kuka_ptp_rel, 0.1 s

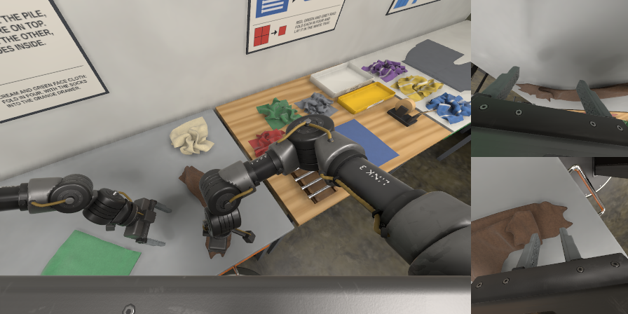R joints 69 -9 -112 105 -70 -28 116, 282 60 882, -1 14 -99, -100 6 2, 35. L joints 57 60 -105 120 -34 -13 41, 322 241 878, 0 -50 -86, 100 0 0, 100. Torso joints 874. Base. Head 0 54. Camera 123 0 1560, 58 0 -81, 0 -100 0

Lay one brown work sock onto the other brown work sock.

R: PTP_REL {A1 -0.50, A2 -0.80, A3 -0.90, A4 0.53, A5 -0.65, A6 -1.92, A7 1.72}
L: PTP_REL {A1 0.02, A2 -0.05, A3 0.00, A4 -0.04, A5 -0.03, A6 0.01, A7 0.04}
